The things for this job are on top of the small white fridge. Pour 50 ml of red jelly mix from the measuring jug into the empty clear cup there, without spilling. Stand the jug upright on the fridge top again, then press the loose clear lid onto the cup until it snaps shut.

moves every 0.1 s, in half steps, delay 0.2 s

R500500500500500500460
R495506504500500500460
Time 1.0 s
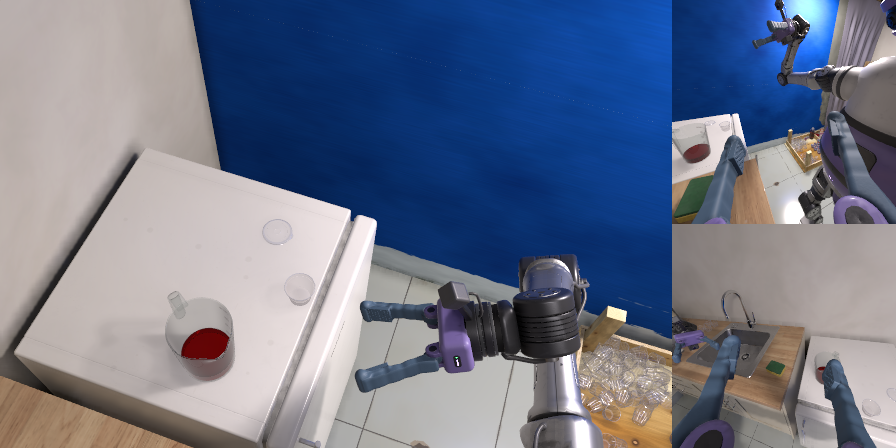C558 R511691325404529498509536593100e591737370 L467728248570507571570471434100e466765151

R490514510500500497460
R479526519502500493500
R468540530504500492460
R455554540504498489475
R447566549504498486500
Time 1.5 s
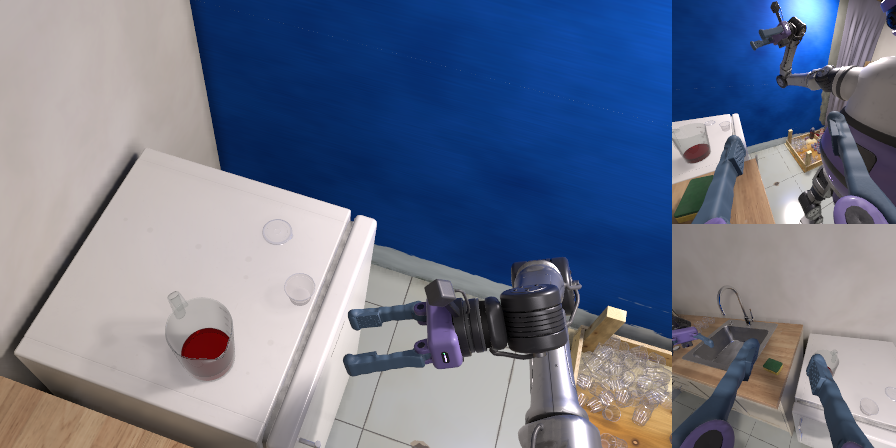C558 R508696328405532498510535593050e589740370 L467728248570507571570471434100e466765151

R444572552506500485500
R444572552508500484500
R442572553508500484500
R442574553506500485500
R442574553506500485500
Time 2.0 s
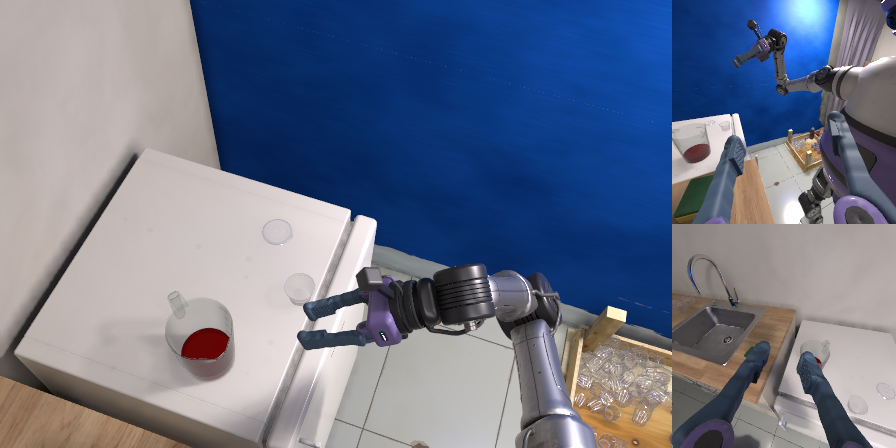C558 R493714341411545498512528595035e585752368 L467728248570507571570471434100e466765151

R442572553506500485500
R444570555506500485500
R442570556506500485500
R442572556506500485500
R442570553506500485500
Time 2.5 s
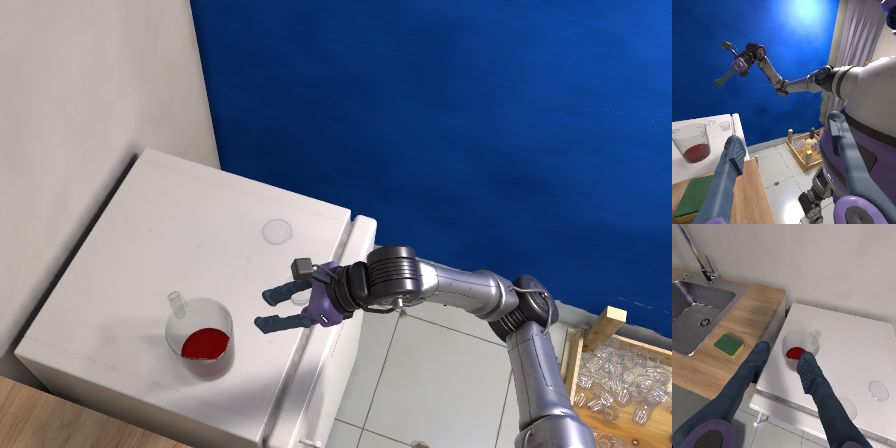C558 R477735356418557501515521597035e583754367 L467728248570507571570471434100e466765151

R442570553506500485500
R441570554507498487500
R441570554507498487500
R444570555506500485500
R448562551506500488500
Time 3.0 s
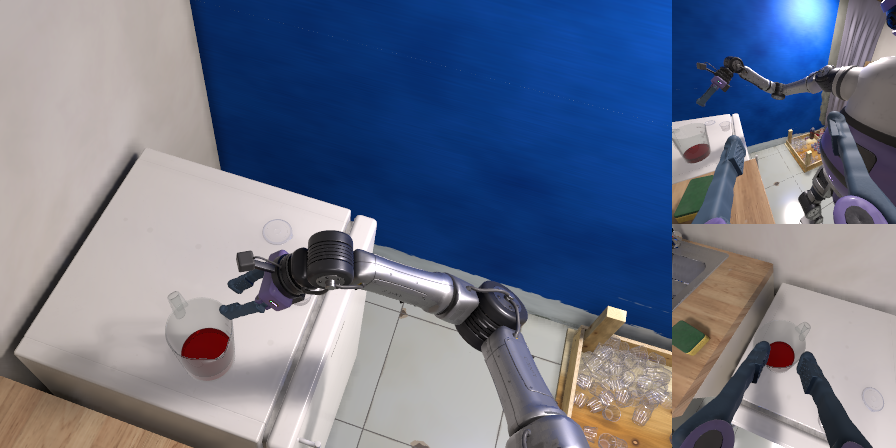C558 R461755370427569503516513598035e571758365 L467728248570507571570471434100e466765151

R455554543504500489500
R465540533504502492500
R477524523503502495500
R489512511503500498500
R497502505
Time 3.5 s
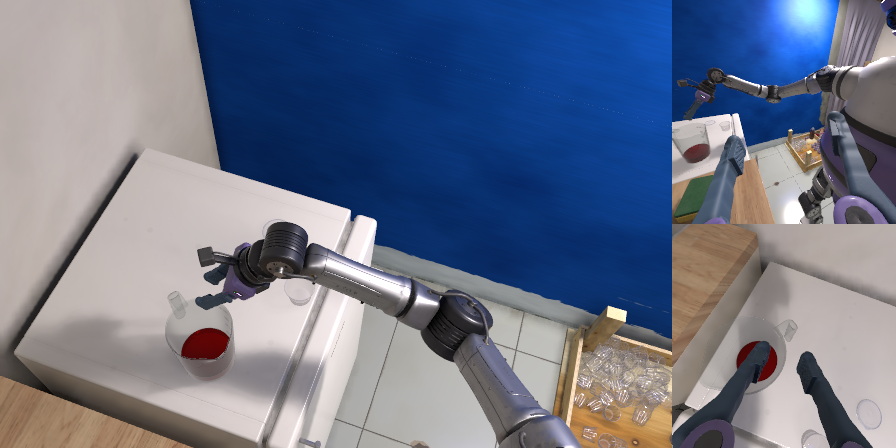C558 R448771382435576505517507598035e557759362 L467728248570507571570471434100e466765151

hold
hold
R498500501
R498504501
R500510500
R500520500e501514494
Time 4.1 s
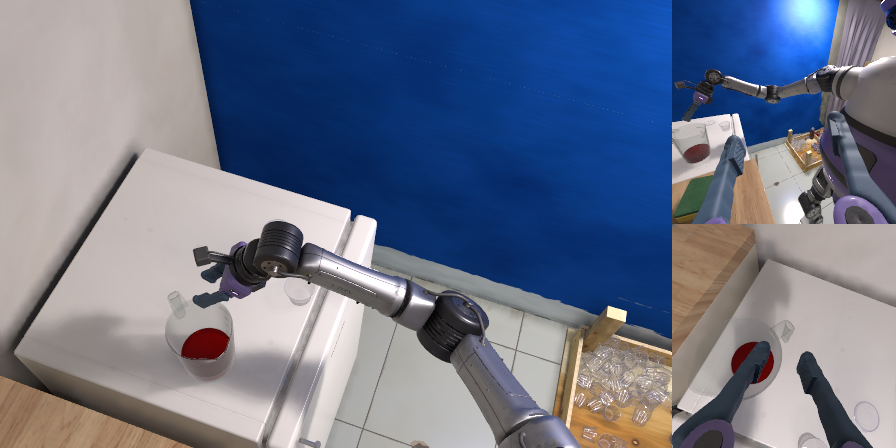C558 R447771383436576506517506598035e555759361 L467728248570507571569471434100e466765151

R500528500
R500532500
R501534502
R501530502
R500524500
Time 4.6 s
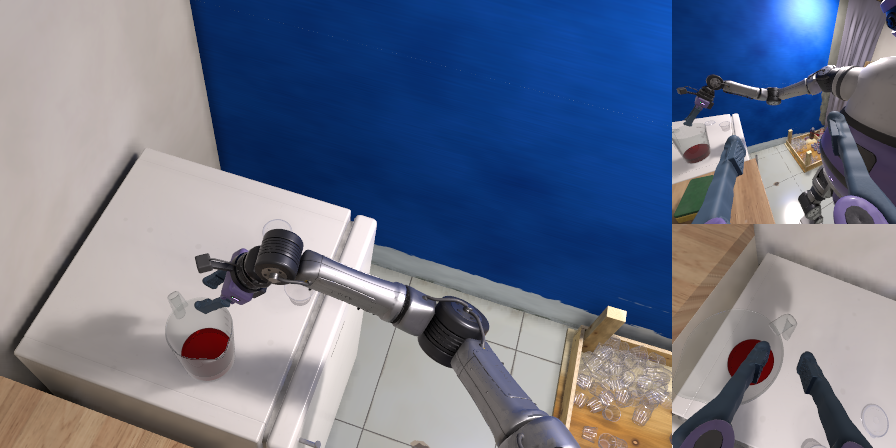C558 R447778383436576506517506598035e556762360 L467728248570507571569471434100e466765151

R499516498
R500510500
hold
hold
hold
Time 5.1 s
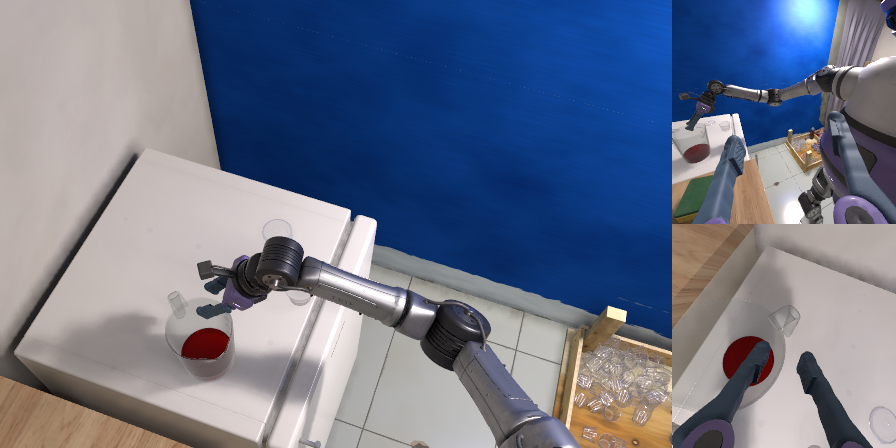C558 R447783383436576506517506598035e557764359 L467728248570507571569471434100e466765151

R500500500500500500465
hold
hold
hold
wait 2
R502500499500502500500
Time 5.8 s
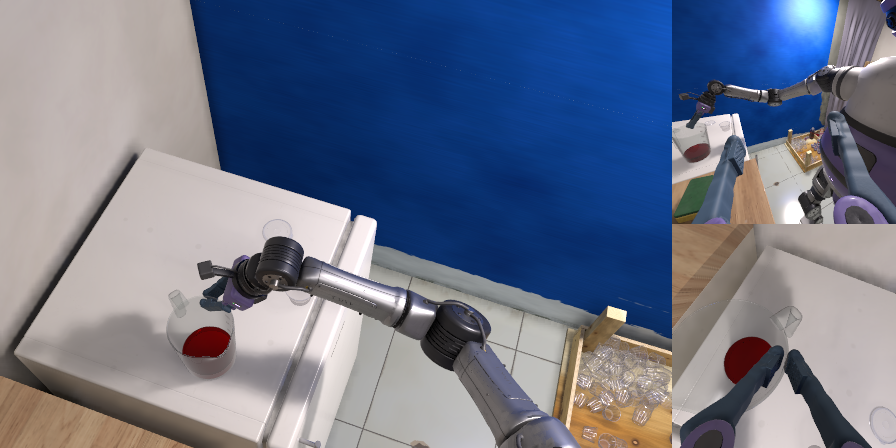C558 R447783383436576506517506598003e557764359 L467728248570507571569471434100e466765151

R502500499500504500500
R504498499500508500500
R506498498500512500500
R509498498500516500500
R510500497500522500500
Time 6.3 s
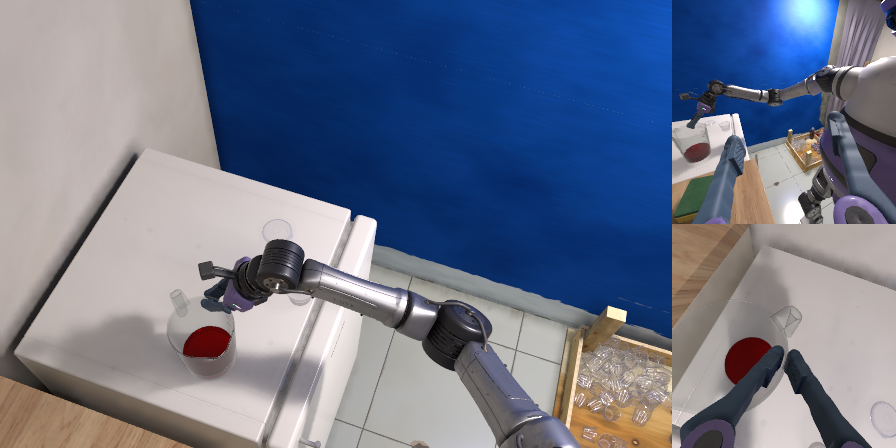C558 R448783383436576509521506598003e558764360 L467728248570507571569471434100e466765151

R513500497500526500500
R515498496500530500500
R515498493500532500500
R514500492500534500500
R514500492500534500500
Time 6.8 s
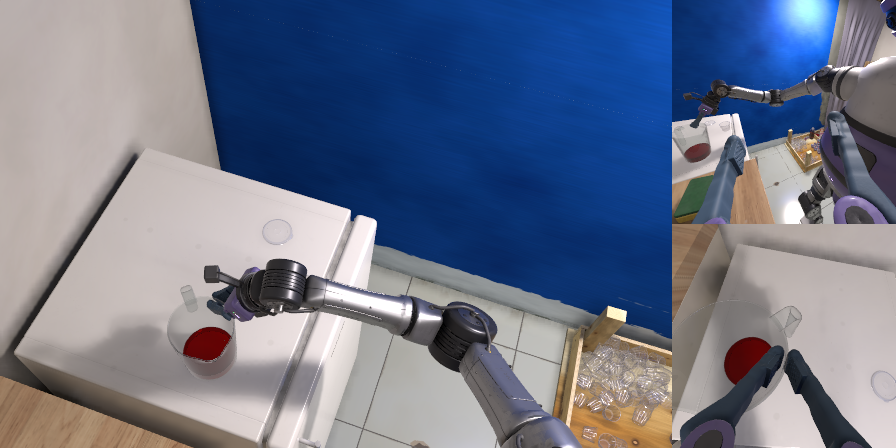C558 R452783382440576524543506590003e560766360 L467728248570507571569471434100e466765151

R514500492500534500500
R514500492499530498500
R511500491499528498500
R508500491500524500500
R507500492500518500500
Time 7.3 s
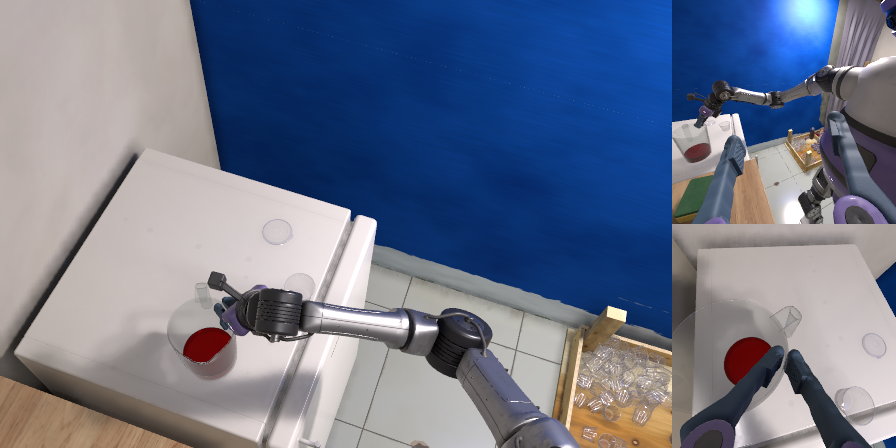C558 R455783379450576541568506573003e559768358 L467728248570507571569471434100e466765151

R503500495499514498500e493494501
R503500498499510498500
Re499490506
R502500499
hold
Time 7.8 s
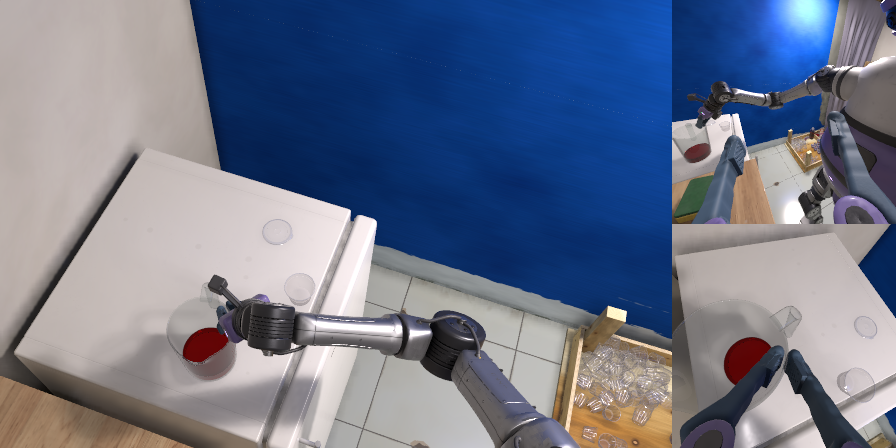C558 R457783378456576547578506562003e556768357 L467728248570507571569471434100e466765151

hold
R500500500500500500524
hold
hold
hold
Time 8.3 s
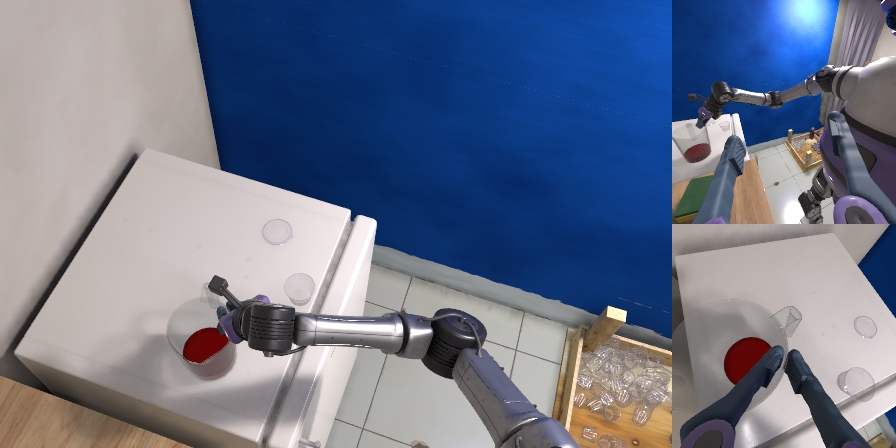C558 R457783378456576548578506562005e556768357 L467728248570507571569471434100e466765151

hold
hold
R500494500
R500484500
R500464503
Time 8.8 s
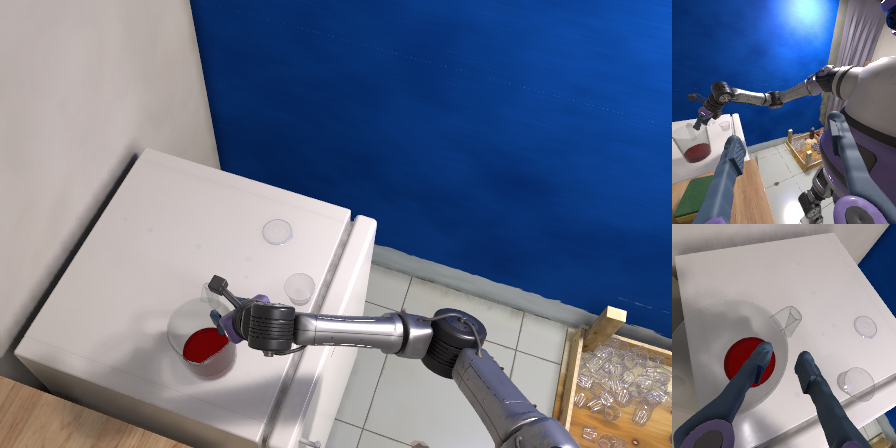C558 R457783378456576548578506562030e556768357 L467728248570507571569471434100e466765151

R495444507501496502500
R489434519504490505500
R480436536506480511500
R476448547508474517500
R478468550509470518500
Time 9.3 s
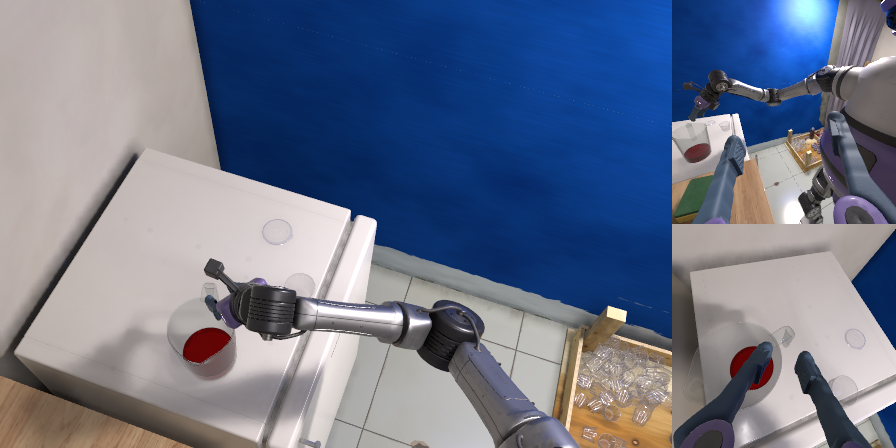C558 R455770381452574546575507566030e554763359 L467728248570507571569471434100e466765151

R489488547509470518500
R498500542508470519500
R506510533508468519500
R515520526509470518500
R524530517509470518500
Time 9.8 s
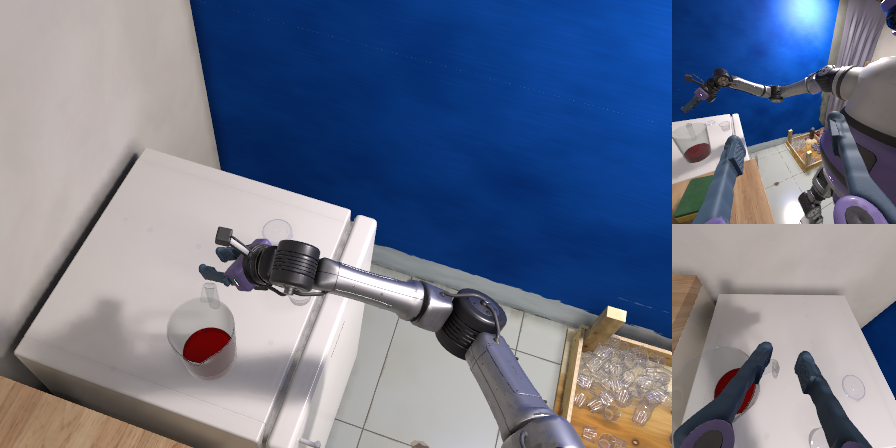C558 R451765393429561534551512585030e563760363 L467728248570507571569471434100e466765151

R530538509509470518500
R537546499510470520500
R540552489509468518500
R539550485508472517500
R535544483507476515500
